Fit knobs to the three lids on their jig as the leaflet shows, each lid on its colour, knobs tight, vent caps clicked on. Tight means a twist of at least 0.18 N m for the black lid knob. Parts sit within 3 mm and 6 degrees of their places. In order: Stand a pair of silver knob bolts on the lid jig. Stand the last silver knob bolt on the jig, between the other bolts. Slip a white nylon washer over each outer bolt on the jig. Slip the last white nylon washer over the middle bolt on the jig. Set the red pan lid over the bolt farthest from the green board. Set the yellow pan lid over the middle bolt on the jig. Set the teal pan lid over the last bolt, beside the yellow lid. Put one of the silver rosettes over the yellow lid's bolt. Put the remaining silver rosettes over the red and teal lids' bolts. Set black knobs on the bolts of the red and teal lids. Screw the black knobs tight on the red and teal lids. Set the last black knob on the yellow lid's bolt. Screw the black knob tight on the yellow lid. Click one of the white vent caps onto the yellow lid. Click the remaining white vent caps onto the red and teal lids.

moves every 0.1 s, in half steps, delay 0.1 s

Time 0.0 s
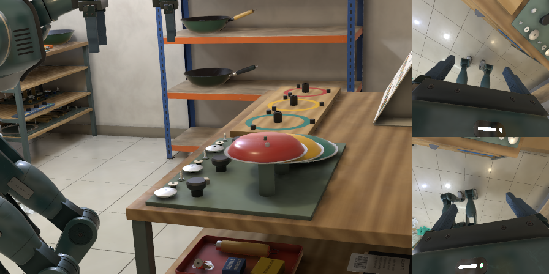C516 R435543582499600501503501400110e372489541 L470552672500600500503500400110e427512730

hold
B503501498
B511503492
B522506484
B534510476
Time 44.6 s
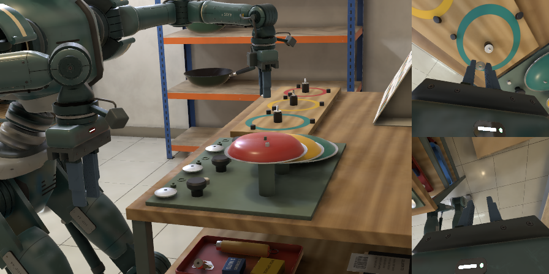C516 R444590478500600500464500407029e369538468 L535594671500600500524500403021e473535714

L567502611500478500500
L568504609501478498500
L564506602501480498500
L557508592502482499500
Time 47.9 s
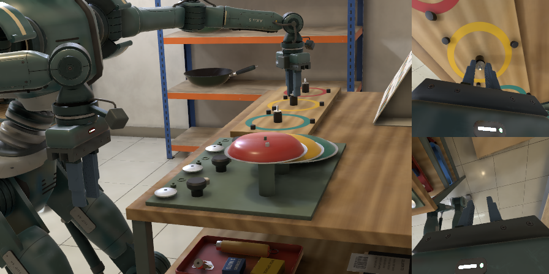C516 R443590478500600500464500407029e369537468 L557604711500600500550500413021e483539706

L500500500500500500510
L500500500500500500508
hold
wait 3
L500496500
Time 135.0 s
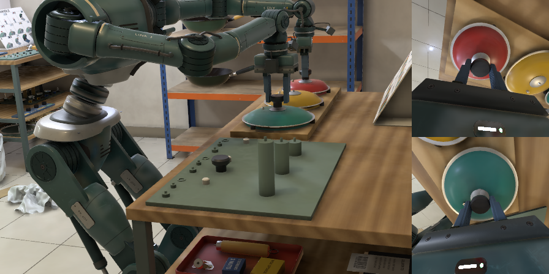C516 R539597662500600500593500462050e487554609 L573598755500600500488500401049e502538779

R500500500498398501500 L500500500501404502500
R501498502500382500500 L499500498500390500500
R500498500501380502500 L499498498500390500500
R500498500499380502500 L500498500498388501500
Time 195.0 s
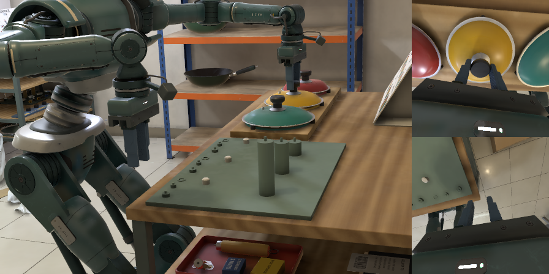C516 R459591525500600500461500408030e385538515 L557599711500600500453500411046e496540754

L502500499500434500500
L500498500500404500500
L500500500499392502500e502492499
L500500500499388502500
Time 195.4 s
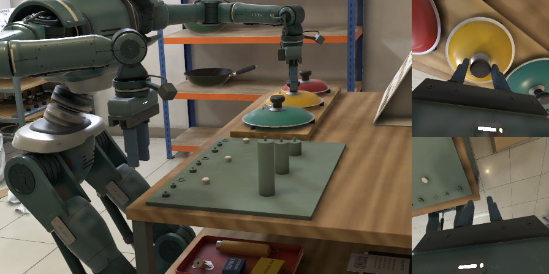C516 R459591525500600500461500408030e385538515 L557599711500600500514500401051e496540754

L502498499500388500500
L500498500500388500500
L500498500500388500500
L500500500500388500500
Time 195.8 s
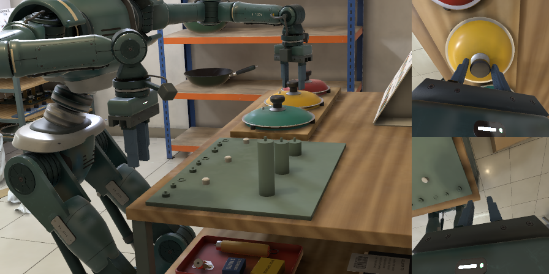C516 R459591525500600500461500408030e385537515 L557599711500600500582500443051e496540754

L500500500501388502500
L500500500499386502500
L500500500498388501500
L500500500500388500500
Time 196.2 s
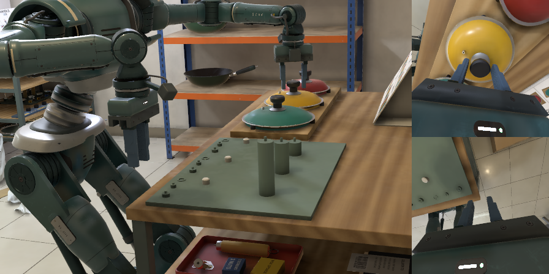C516 R459591525500600500461500408030e385537515 L557599711500600500597500523051e496541754

L500500500500388500500e502496499
L500500500501388502500
L500500500500388500500
L500500500500388500500
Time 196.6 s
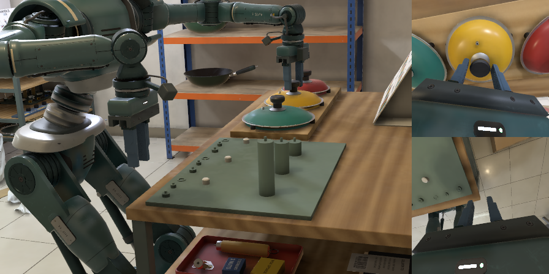C516 R459591525500600500461500408030e385538515 L557599711500600500549500587051e496541754

L498500501500388500500
L500500500501388502500
L500500500499388502500e502494499
L500500500498388501500
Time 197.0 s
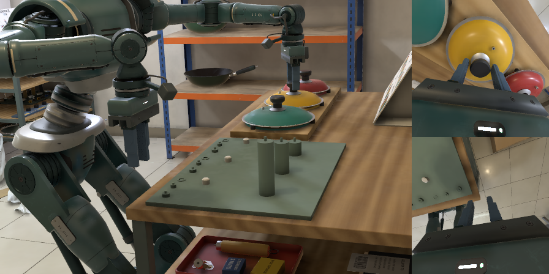C516 R459591525500600500461500408030e385538515 L557599711500600500468500595051e496541754

L500500500500388500500
L500502500501390502500
L500500500501388502500
L500500500500388500500
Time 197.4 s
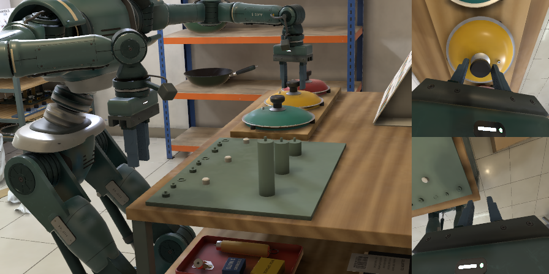C516 R459591525500600500461500408030e385538515 L557599711500600500409500540051e496541754

L500500500500388500500
L500500500501388502500
L500500500499388502500
L500500500498396501500e502496499
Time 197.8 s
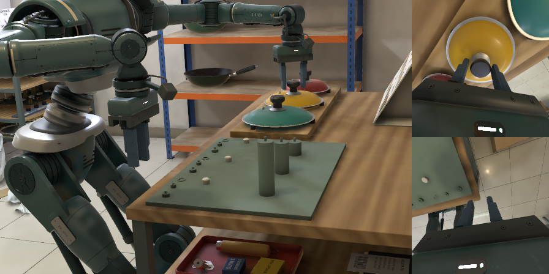C516 R459591525500600500461500408030e385538515 L557599711500600500408500460051e496541754

L500500500500432500500
hold
L500500500
hold
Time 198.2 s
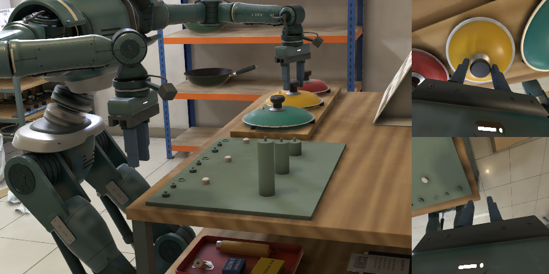C516 R459591525500600500461500408030e385538515 L557599711500600500424500435051e496541754

L500500500500500500460
L500500500500500500460
L500500500500500500460
L500500500500500500490
L500502500500500500490
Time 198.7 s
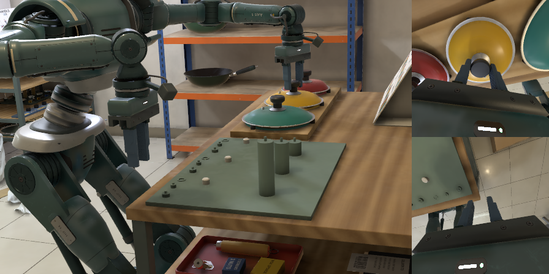C516 R459591525500600500461500408030e385538515 L557599711500600500424500435040e496541754

L500508500500500500490
L500516500500508500500
L500518500500548500500
L500518500500592500500
L500518500500614500500
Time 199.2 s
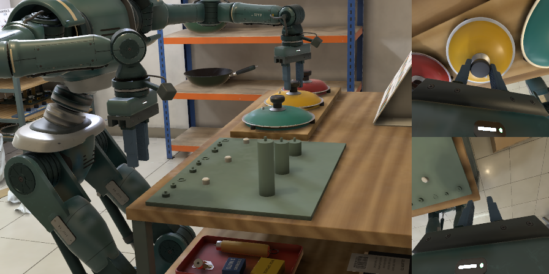C516 R459591525500600500461500408030e385537515 L557599711501600500411500454040e496541754

L500518500500618500500
L501518502502618499500
L501518502502620499500e502494499
L501518502502620499500e500496500
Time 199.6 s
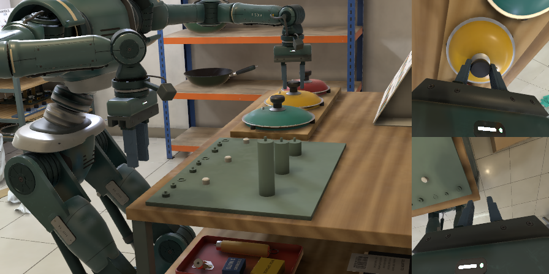C516 R459591525500600500461500408030e385537515 L557599711500600500407500537040e496541754

L500518500500618500500
L500518500500618500500
L500518500499618498500
L500518500499620498500
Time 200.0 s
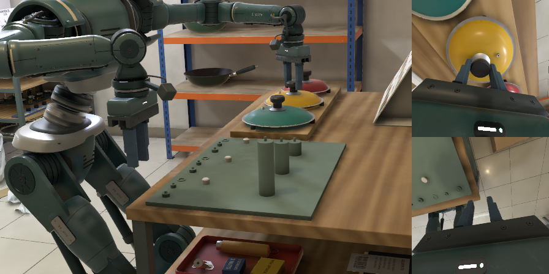C516 R459591525500600500461500408030e385538515 L557599711500600500468500595040e496541754

L500518500500620500500
L500518500500620500500
L500518500500620500500e502496499
L501518502500618500500
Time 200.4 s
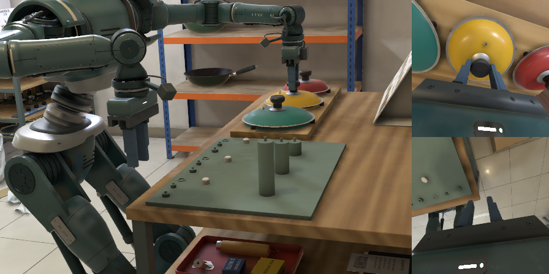C516 R459591525500600500461500408030e385538515 L557599711500600500551500586040e496540754

L501518502500618500500
L501518502502618499500
L501518502502618499500
L501518502502620499500
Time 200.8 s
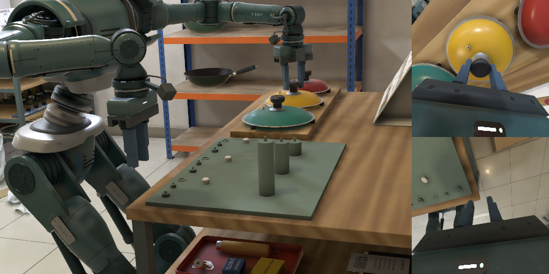C516 R459591525500600500461500408030e385538515 L557599711500600499599500517040e496540754

L501518502501616498500
L501518502499600498500
L500518500500578500500
L500518500502554499500
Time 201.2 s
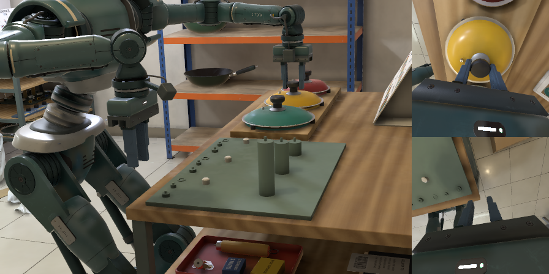C516 R459591525500600500461500408030e385538515 L557599711500600499583499444040e496541754

L500518500500534500500
L500518500501518502500
L500518500501508502500
hold
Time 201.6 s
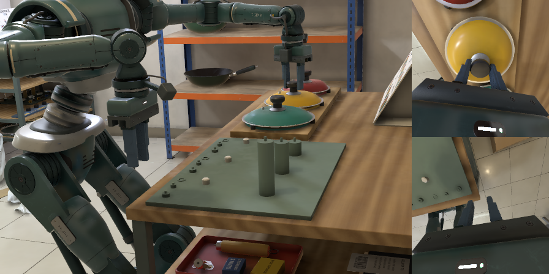C516 R459591525500600500461500408030e385538515 L557599711500600500570500429040e496541754

hold
L500518500500518500500
L500518500500530500500
L500518500501524502500
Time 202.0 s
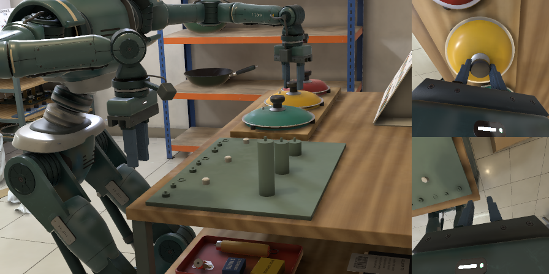C516 R459591525500600500461500408030e385538515 L557599711501600500565499424040e496541754

L500518500501512502500
hold
hold
L500512500
L500508500501504502514
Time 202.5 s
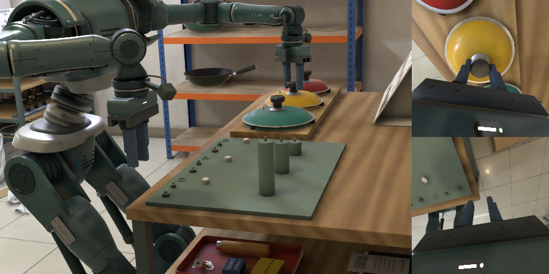C516 R459591525500600500461500408030e385538515 L557599711500600500560499420040e496541754

hold
hold
L500500500
hold
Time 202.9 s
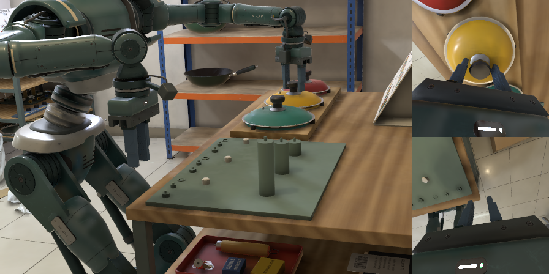C516 R459591525500600500461500408030e385538515 L557600711500600500559500419054e496541754

hold
L500498500
L500488500e497492503
L498474499e499486502
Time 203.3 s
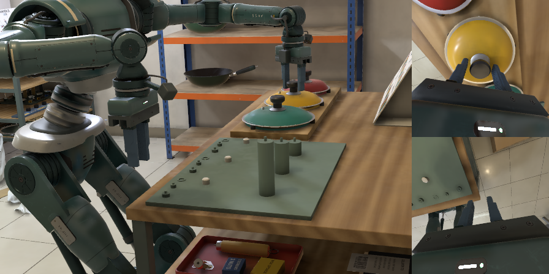C516 R459590525500600500461500408030e385538515 L557599711500600500558500419054e496541754

L496454493
L493438483500504500500
L482430460500510500500
L470434434500516500476
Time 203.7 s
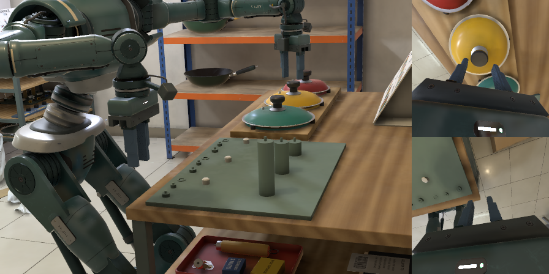C516 R459590525500600500461500408030e385538515 L555587706500600500556500417054e497537754

L460454410500520500500
L454478395500524500500
L450502390500526500500
L450516390500526500500
